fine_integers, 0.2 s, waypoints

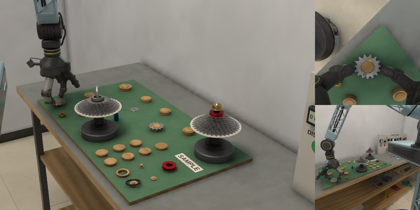R 304 628 38, 0 0 -100, 46 89 0, 55, tips 0 -40 163, 30 125 157, 0 38 166, -30 125 157. Camera 300 -976 740, 22 88 -42, 97 -24 1
30401,62830,3826,7434,30480,-26,5546,0,-4027,16296,3035,12485,15662,0,3849,16554,-3034,12457,15702

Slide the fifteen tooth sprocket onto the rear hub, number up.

30364,62776,3192,7454,30555,31,5462,0,-4040,16289,3034,12435,15649,0,3897,16563,-3034,12483,15679
